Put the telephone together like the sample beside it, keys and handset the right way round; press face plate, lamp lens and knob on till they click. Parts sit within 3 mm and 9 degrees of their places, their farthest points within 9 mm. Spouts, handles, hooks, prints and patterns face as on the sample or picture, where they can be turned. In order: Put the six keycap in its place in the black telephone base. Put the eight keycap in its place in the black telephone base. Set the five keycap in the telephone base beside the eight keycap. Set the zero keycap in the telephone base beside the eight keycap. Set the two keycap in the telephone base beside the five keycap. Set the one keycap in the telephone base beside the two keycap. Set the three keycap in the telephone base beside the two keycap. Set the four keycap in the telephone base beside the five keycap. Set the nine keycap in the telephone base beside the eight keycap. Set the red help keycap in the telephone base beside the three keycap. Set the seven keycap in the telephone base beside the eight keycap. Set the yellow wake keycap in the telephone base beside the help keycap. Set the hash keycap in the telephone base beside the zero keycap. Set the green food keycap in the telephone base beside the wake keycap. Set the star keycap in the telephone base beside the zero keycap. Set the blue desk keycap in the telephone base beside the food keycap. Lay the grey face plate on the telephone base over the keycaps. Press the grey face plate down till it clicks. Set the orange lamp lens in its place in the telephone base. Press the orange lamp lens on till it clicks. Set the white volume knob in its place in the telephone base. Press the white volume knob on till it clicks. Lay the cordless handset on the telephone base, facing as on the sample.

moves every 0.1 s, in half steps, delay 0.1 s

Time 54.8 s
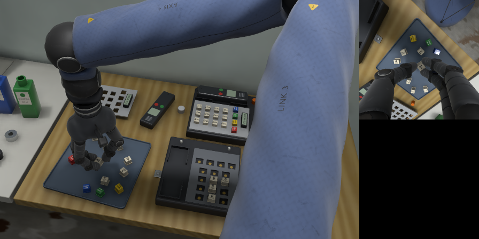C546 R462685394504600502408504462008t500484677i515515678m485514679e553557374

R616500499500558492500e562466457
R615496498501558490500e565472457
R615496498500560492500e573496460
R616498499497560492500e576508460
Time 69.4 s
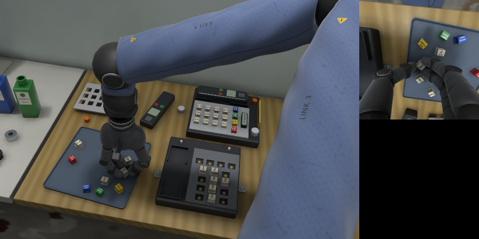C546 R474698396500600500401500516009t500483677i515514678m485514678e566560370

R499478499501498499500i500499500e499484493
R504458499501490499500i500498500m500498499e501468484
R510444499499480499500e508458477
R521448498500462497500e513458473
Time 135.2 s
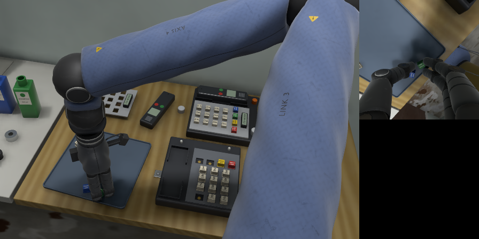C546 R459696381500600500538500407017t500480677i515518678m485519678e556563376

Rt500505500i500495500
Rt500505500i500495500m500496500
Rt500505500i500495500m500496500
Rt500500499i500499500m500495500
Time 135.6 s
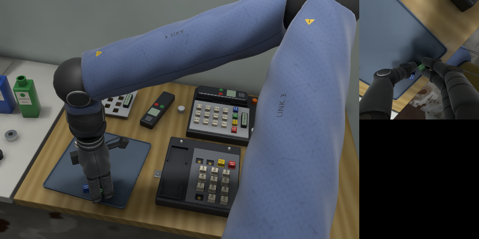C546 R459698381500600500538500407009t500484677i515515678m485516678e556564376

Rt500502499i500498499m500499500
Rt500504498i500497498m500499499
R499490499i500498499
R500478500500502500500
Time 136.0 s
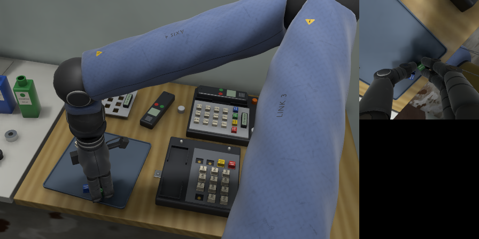C546 R459698381500600500538500407008t500484677i515514678m485515678e556564376

R507458501500510500500m500498499
R517442506503522500500e528462474
R535446510503542500500e545468469
R554462514506562500500e561486467
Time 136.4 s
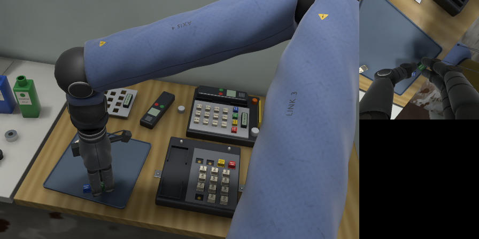C546 R461690382500600501530501405008t500485676i515514678m485516678e559559373

R565482516506572500500e563500470
R568494519507578499500
R567498521506578497500
R568498519504580496500
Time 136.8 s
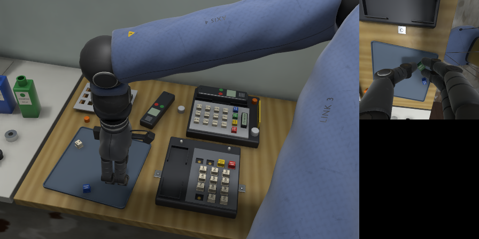C546 R475685386501600505479505402008t500485676i515514678m485515678e572557366

R568498519506580494500e522474474
R568498519506580494500e511458472
R568496519504580493500e520478477
R568498519504580493500e521496484
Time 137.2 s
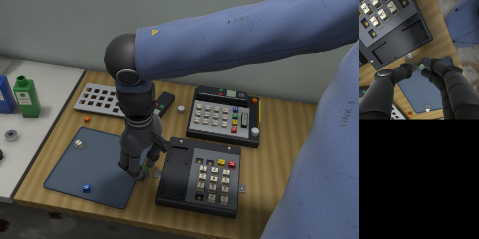C546 R490685390507600506427509432008t500485676i515514678m485515678e578553361

R568498522503580491500e506474483
R568498522501578493500e507476482
R567496521500578492500e518500487
R569498521500580492500e527516490
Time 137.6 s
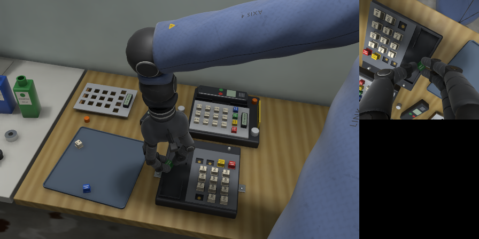C546 R506685395514599501402514485008t500485676i515514678m485515678e582549356

R569500521500580492500e513494487
R568498522497578492500e507486487
R564494521496576493500e520504489
R558498518497568494500e531522491
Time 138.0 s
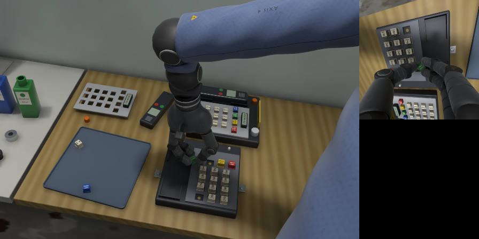C546 R524685400517598488415520549008t500485676i515514678m485515678e587549353

R545504514499550496500e525524494
R527510507499530496500
R511512503500514497500
R500508500
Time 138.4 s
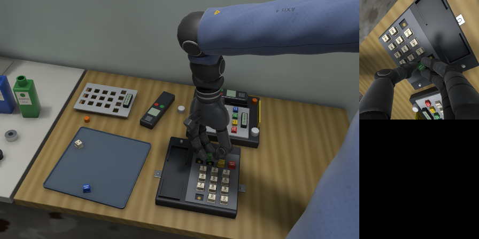C546 R532686402514597482436523573008t500485676i515514678m485515678e591553352

hold
hold
R499498499
hold
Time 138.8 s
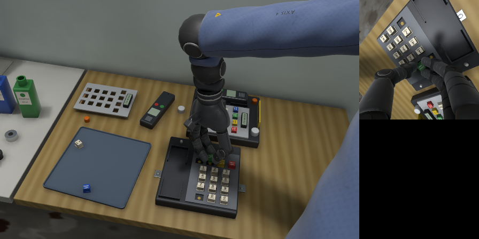C546 R533688403514597482437523574008t500485676i515514678m485515678e591554352

R497498500500502500500
R496500499501506499500
R496502496504512499500
R496502496504514499500
R497502497504514499500
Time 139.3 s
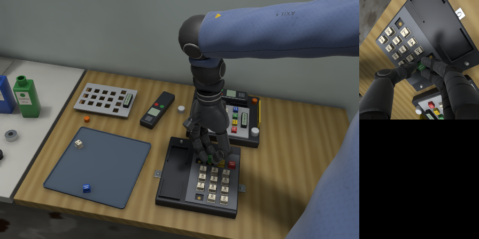C546 R532688402514597482441522577008t500485676i515514678m485515678e592555352

R497504497
R496504499
R496502501
R494500503t500502499
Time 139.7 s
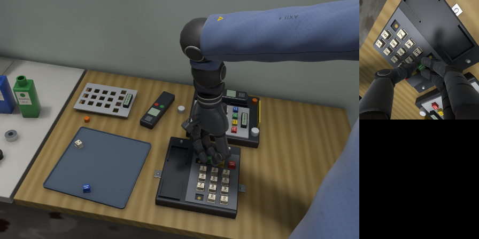C546 R532690402513598483446521581008t500485676i515514678m485515678e593556352

R496500501t500501500i500499500m500499500
Rt500499500i500501500m500501500
Rt500498500i500503500m500503500
Rt500497500i500504500m500504500
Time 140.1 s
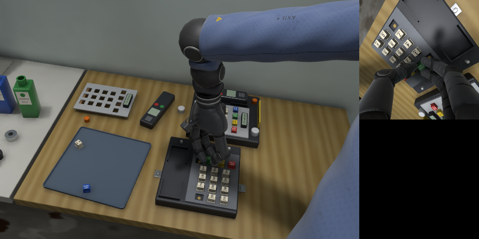C546 R532690403513598483446521581009t500483677i515514678m485516678e592556352

Rt500497500
Ri500503500
Ri500503500
hold
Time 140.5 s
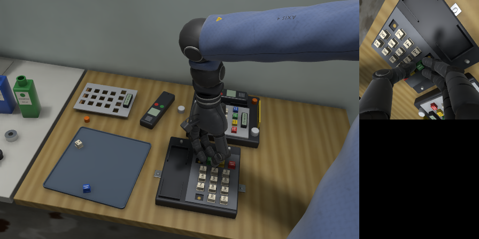C546 R532690403513598483446521581015t500481677i515517678m485519678e592556352

Ri500502501
R497496500i500502501
R496494501m500501500
R497490500m500499500
R496482499
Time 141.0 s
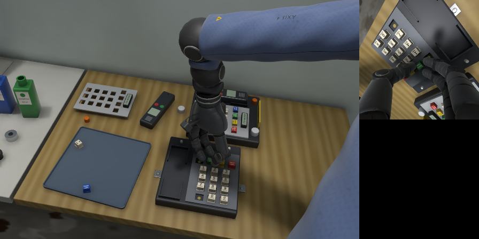C546 R532690403513598483446521581016t500480677i515519678m485519678e592556352

R496474499i500500499m500499500
R492478500t500499500e493486499
R482486502500498500500i500499500m500501500
R458490506501490501500
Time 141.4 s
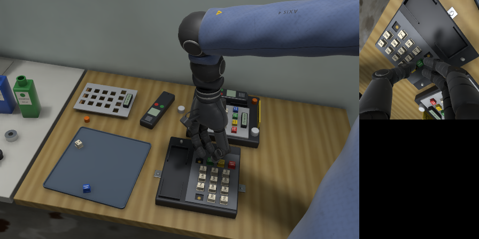C546 R531686403513598483446521581016t500480677i515519678m485518678e592554351

R434492510503482503500
R408494513504476504500e448496536
R391496516506474506500e437496542
R384496518506472506500e432500543
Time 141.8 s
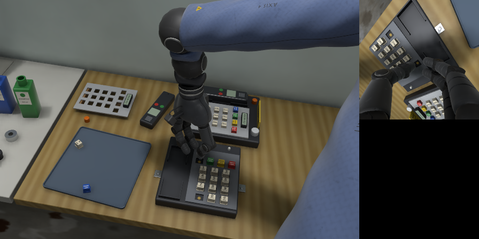C546 R518685406513598487436519574017t500479677i515519678m485519678e583552357

R387498518506470506500e432504540
R390498518504470507500e432506537
R388498519504472507500e434506536
R386498519504470507500e430506535
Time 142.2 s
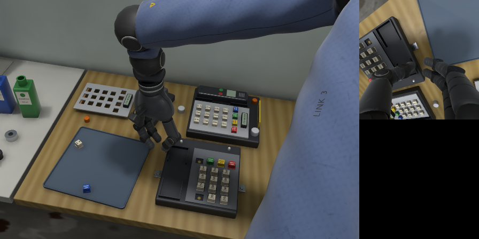C546 R494685410511599493421514559017t500479677i515519678m485519678e567551366

R384498518503470508500e430508532
R386498516503472508500e432508529
R388498519503472508500e431508527
R388500519503470508500e429510526
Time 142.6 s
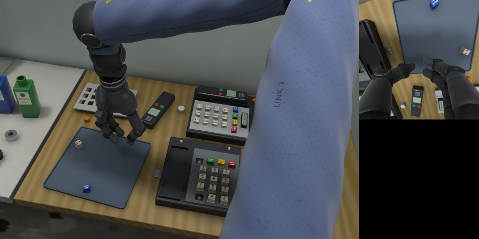C546 R469685415507600497409508541017t500479677i515519678m485519678e550552373

R390504518503472508500e428514525
R404514515503476508500e438524523
R422524513501480507500e449528520
R452524509501486504500
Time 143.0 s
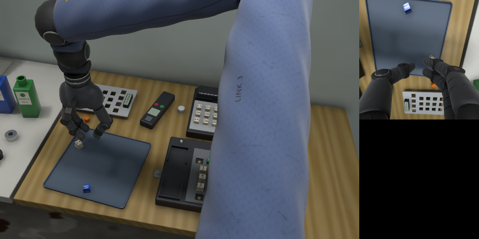C546 R445686419502600499402502521017t500479677i515519678m485519678e534554378

R475516503
R492506500501498501500
hold
R500498497
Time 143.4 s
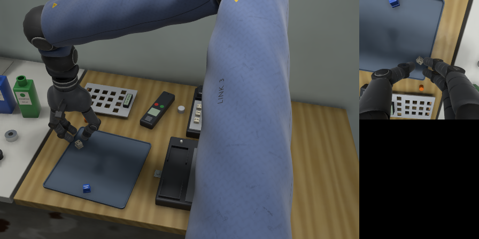C546 R438690420501600500401501514017t500479677i515519678m485519678e528557380

hold
R499500499
R501510496500502500500
R504520493
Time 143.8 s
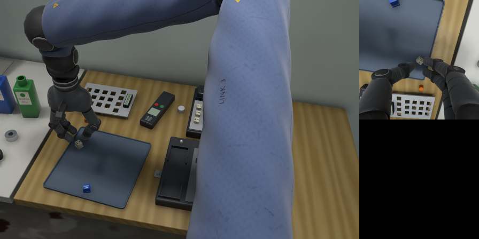C546 R438690420500600500401500514017t500479677i515519678m485519678e529557380

R503526494500502500500
R499526499
R497520500
R497512497t500504500i500495500m500496500
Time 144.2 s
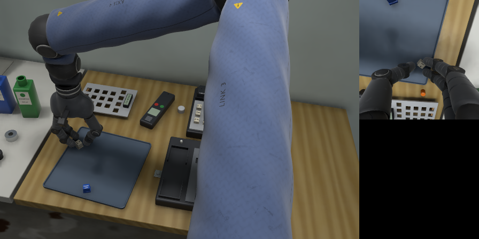C546 R439696420500600500401500516017t500479677i515519678m485519678e529561381

R497504497t500505500
R499500499t500505500i500494500m500496500
Rt500505500i500494500m500495500
Rt500500499i500498500m500500501
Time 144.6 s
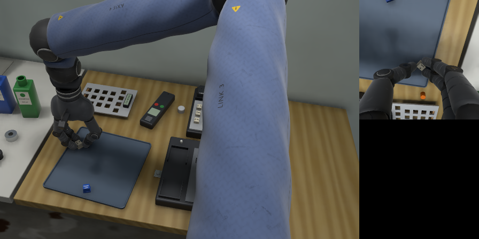C546 R439698419500600500401500516010t500483677i515515678m485516678e529563382

Rt500503498i500498498m500498499
R499498499i500498498
R499490499t500505499i500497499m500497499
R500478497
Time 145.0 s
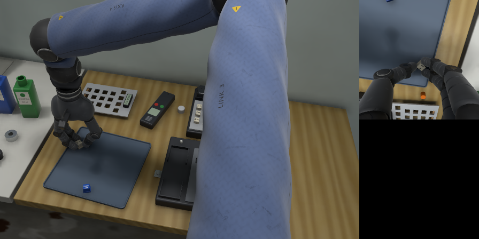C546 R439698419500600500401500516008t500484676i515513678m485516678e529562382

R510458493500496500500e513470487
R525444483500494497500e524456479
R552446470501488496500e541452473
R577462456500482494500e558458470
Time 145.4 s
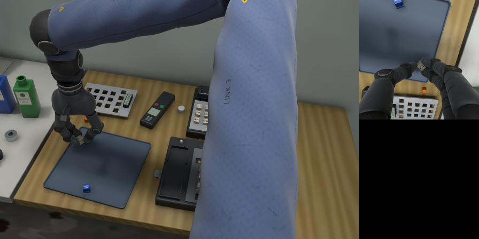C546 R442690418501600500401501513008t500484677i515514679m485516678e532556379

R594480450499478493500e568464468
R601494445497476492500e568472468
R604498443499476490500e570474465
R604498443500476492500e570474463
